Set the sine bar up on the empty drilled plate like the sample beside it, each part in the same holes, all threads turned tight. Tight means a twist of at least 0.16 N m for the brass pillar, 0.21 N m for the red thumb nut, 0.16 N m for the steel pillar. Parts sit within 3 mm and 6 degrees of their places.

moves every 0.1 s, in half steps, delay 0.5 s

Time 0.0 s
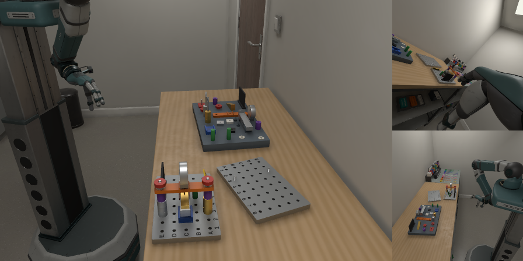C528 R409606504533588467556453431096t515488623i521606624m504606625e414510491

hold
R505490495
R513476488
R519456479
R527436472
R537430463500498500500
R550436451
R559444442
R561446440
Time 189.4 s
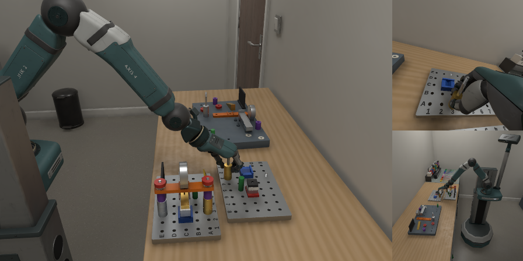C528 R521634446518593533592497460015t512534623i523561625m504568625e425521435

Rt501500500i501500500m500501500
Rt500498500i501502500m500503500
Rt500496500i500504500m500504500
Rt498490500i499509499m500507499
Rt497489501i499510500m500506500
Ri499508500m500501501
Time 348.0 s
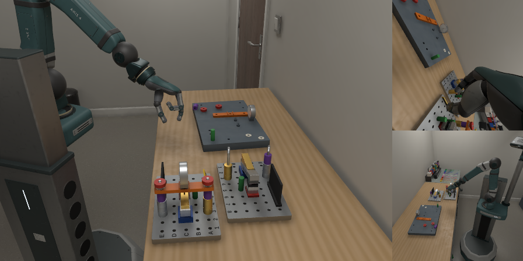C528 R478604469511591460598496518018t515524624i515570625m506543574e379502502

R487500439486504497500
R488502437485504499500
R487502439487504500500
R489500444489506499500
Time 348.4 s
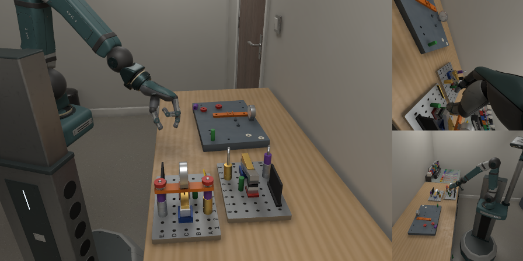C528 R476604457512587451599496516018t515524624i515570625m506543574e380502501

R490500454490506497500
R493500467
R494500477496502500500
hold
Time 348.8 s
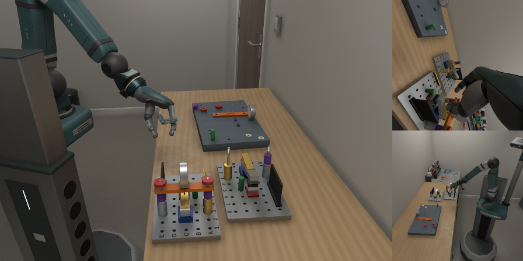C528 R474604444512581443599496514018t515524624i515570625m506543574e382502498

hold
hold
B500500502
B500500512
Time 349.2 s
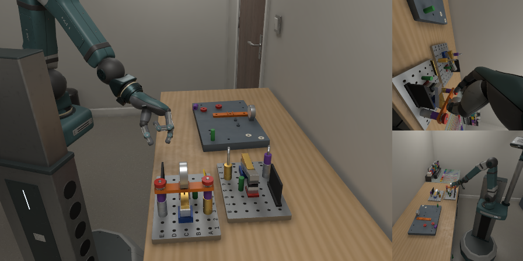C528 R472604435511577437599495511018t515524624i515570625m506543574e384502496

B500500528
B500500545
R502500501 B500500558
B500500566
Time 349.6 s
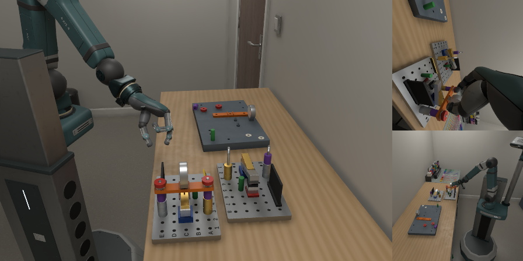C528 R472604433510577437599496511018t515524624i515570625m506543574e384503496

B500500568
R499500502 B500500565
B500500557
R500500500 B500500544
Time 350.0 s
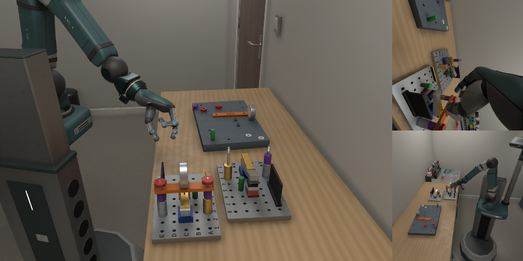C528 R477604443516577438598496520018t515524624i515570625m506543574e384503497

B500500527
hold
R499500499 B503500500
B508500498
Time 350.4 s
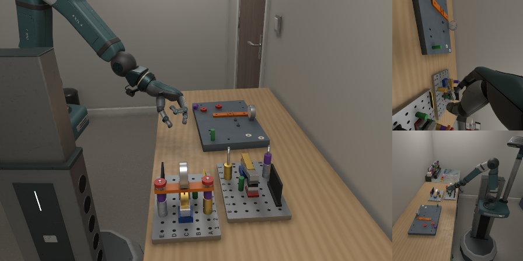C528 R484604466528577442592496539018t515524624i515570625m506543574e382503500

B514500499
B519500499
B524500500
B529500500
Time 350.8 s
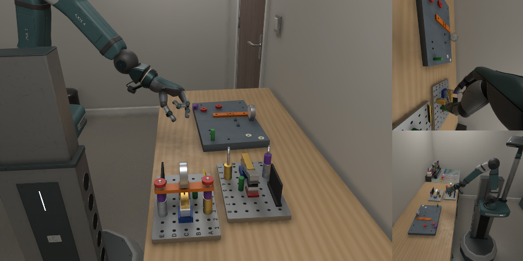C528 R485604474532577444589496545018t515524624i515570625m506543574e381503501

B534500500
B539500500
B543500500
B547500500
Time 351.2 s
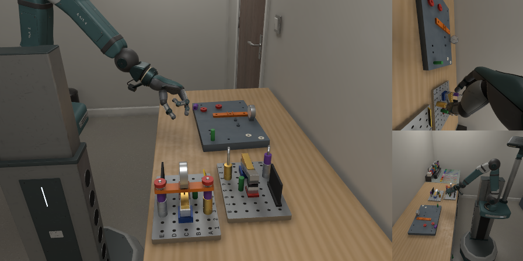C528 R485604479531577444590496544018t515524624i515570625m506543574e381502506

B551500500
B555500500
B559500500
B562500500
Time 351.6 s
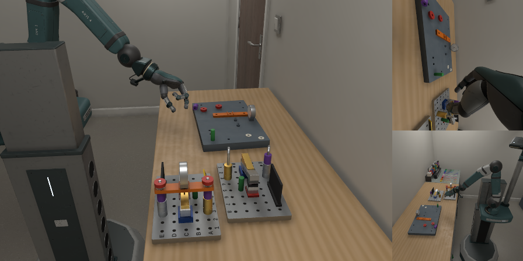C528 R484604494532577444590496544018t515524624i515570625m506543574e380502520

B565500500
B568500500
R501500501 B570500499
B572500499
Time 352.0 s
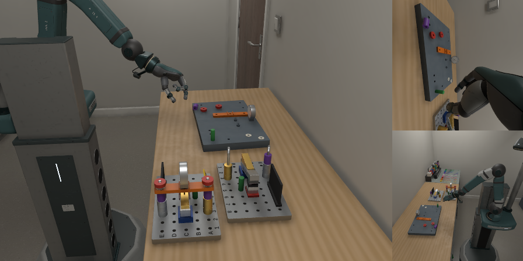C528 R483604516531577444590496544018t515524624i515570625m506543574e379502542

B574500500
B575500500
B576500500
B577500500
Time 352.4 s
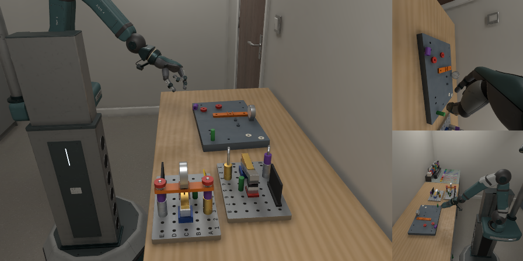C528 R481604544531577444590496544018t515524624i515570625m506543574e377502569

B576500500
B576500500
B577500499
B576500499
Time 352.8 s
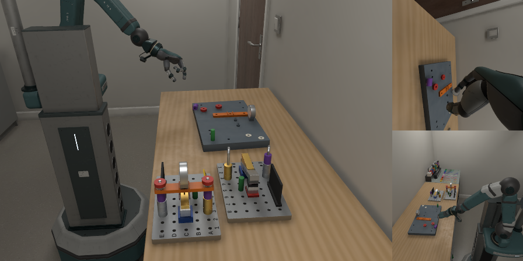C528 R480604576531577444590496544018t515524624i515570625m506543574e376503600

B574500500
B572500500
B570500500
B568500500
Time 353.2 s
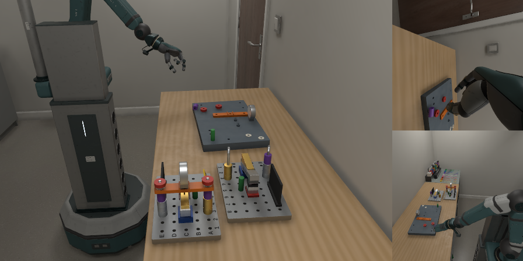C528 R478604608531577444590496544018t515524624i515570625m506543574e374503632

B567500500
B564500500
B560500500
B556500500
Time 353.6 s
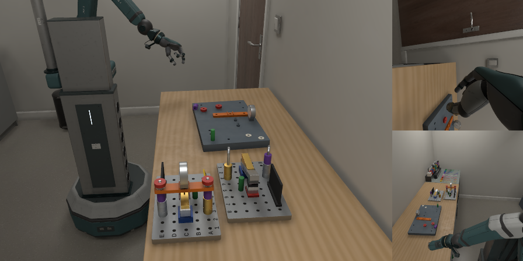C528 R477604639531577444590496544018t515524624i515570625m506543574e373503664

B552500499
B548500499
B544500500
B540500500
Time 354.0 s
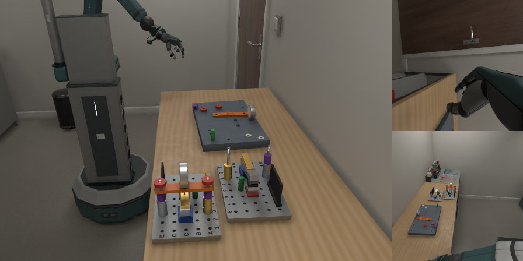C528 R475604667531577444590496544018t515524624i515570625m506543574e372503692

B536500500
B531500500
B526500500
B521500500
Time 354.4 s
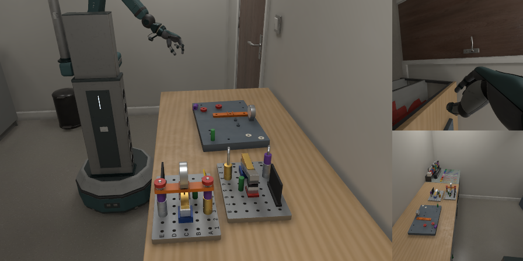C528 R474604689531577444590496544018t515524624i515570625m506543574e370503715

B515500500
B510500500
hold
B501500496
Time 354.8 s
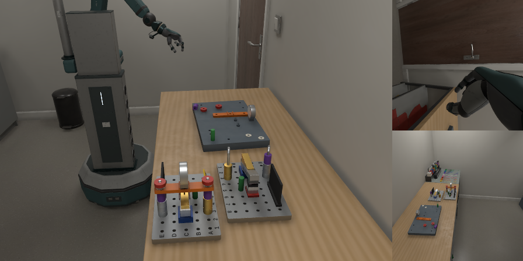C528 R474604703531577444590496544018t515524624i515570625m506543574e370503730

B500500486
B500500473
R500500500 B500500460
B500500450
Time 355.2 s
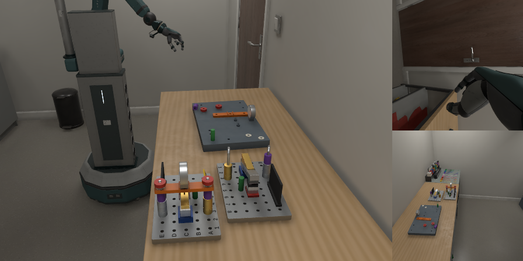C528 R473604709531577444590496544018t515524624i515570625m506543574e369503737

R500500497500500500500 B500500440
B500500432
B500500426
B500500422
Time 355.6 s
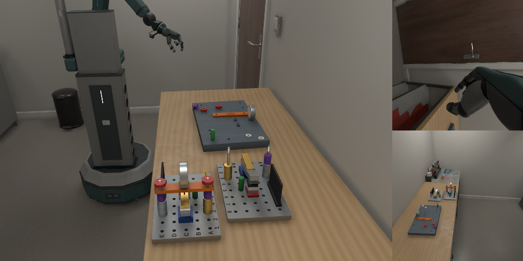C528 R472604703528577442592496539018t515524624i515570625m506543574e370503737

B500500421
R498500499 B500500422
B500500425
B500500429
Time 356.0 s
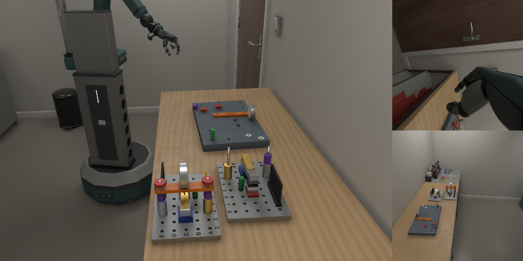C528 R466604682517577438598496522018t515524624i515570625m506543574e372503734

B500500436
B500500445
R500498500 B500500456
B500500467
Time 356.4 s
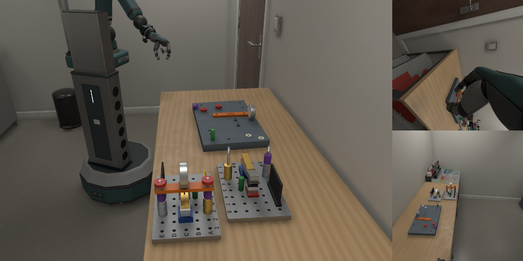C528 R453604657502577436600496499018t515524624i515570625m506543574e373503730

R502500502 B500500480
hold
hold
R502500498 B500500500
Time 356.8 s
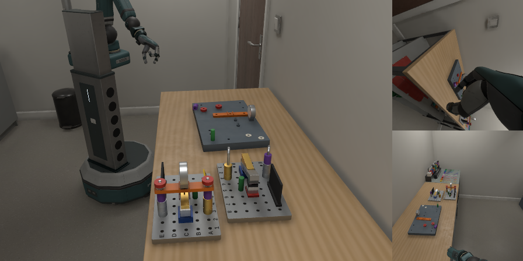C528 R439604641491577436598496481018t515524624i515570625m506543574e373503727

R510502489
R521506477
R538510461500498500500
R554512449
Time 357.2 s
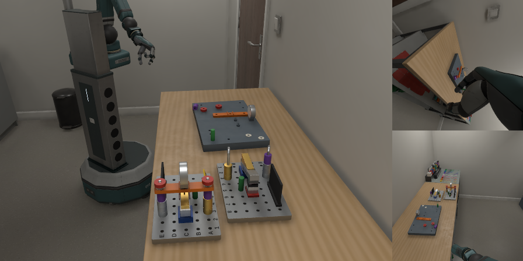C528 R435604637488577437597496476018t515524624i515570625m506543574e373503726

R565516436500498500500
R573518427500498500500
R577518424498496500500
R579518424
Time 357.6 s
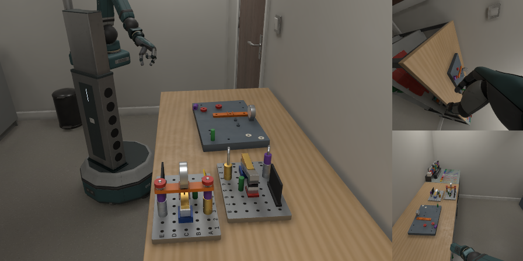C528 R438605634488577437597496476018t515524624i515570625m506543574e375503723

R579518424
R580518422500498500500
R580518422
R579518424498498498500
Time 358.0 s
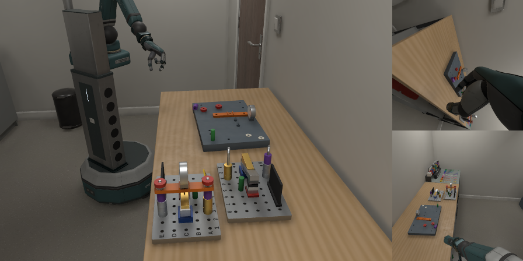C528 R451608620489577437597496478018t515524624i515570625m506543574e386508711

R579518424
R579520424498498500500
R579524424498498500500
R577530428
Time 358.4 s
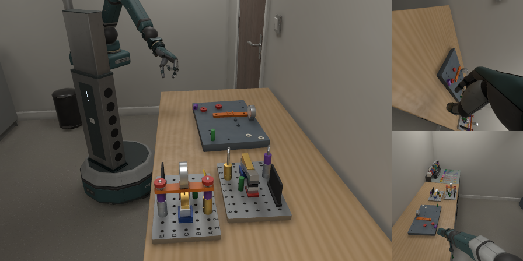C528 R468612603489577437598497480018t515524624i515570625m506543574e397519697

R565538438498498498500
R551544453
R532546474
R516542490
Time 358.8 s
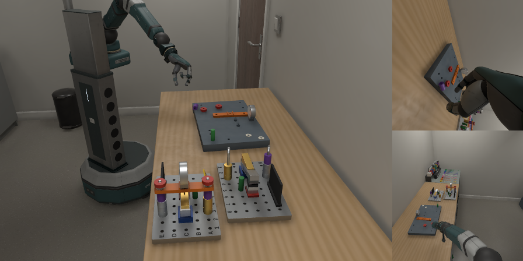C528 R484617587490577437598497481018t515524624i515570625m506543574e408535685

R504526499
R500514500
hold
hold
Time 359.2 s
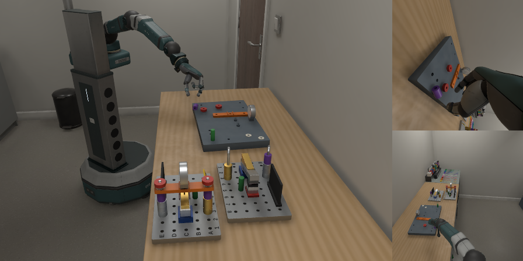C528 R496625575491577437598496481018t515524624i515570625m506543574e416558676

R500500500
hold
hold
R502508502
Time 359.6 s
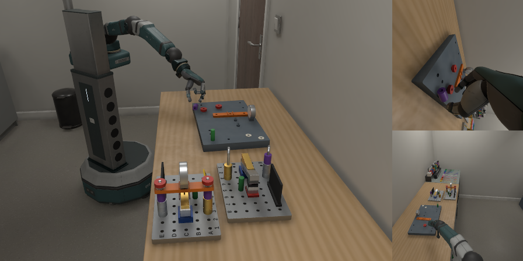C528 R497630574491577436598496481018t515524624i515570625m506543574e418565675

R504518503
R504526501
R502526500
R500522500
R498518502
R500510500
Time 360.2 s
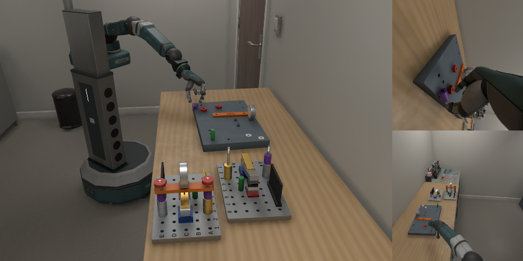C528 R497632574492577436598495482018t515524624i515570625m506543574e418565675

R500504500
hold
hold
Rt500505500i500495500
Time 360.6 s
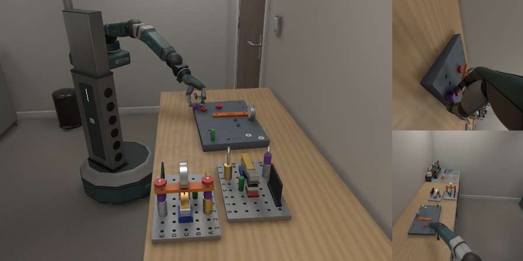C528 R498637574492577436598495482018t515524624i515570625m506543574e418569674

hold
Rt500505500i500495500
Rt500504500i500494500
Rt500504500i500495500
Rt500504500i500494500
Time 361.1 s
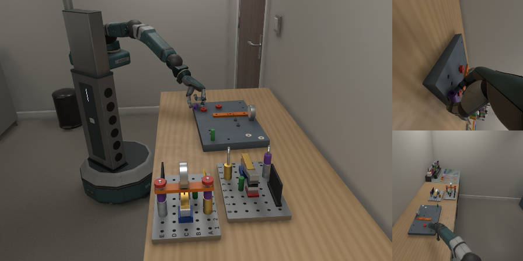C528 R498638574492577436598495482017t515524624i515570625m506543574e419570674

Rt500503499i500496499
Rt501507498i502491497m500500498
Rt501513496i502487495m500500497
Rm500500497
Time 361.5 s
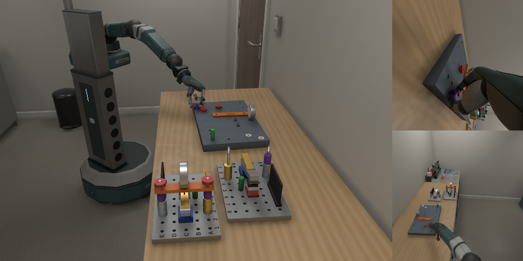C528 R498638574492577436598495482008t515530624i515563626m506543574e419570674

Rt501515496i502487496m500500497
Rm500500497
R500498500m500500497
R500492500
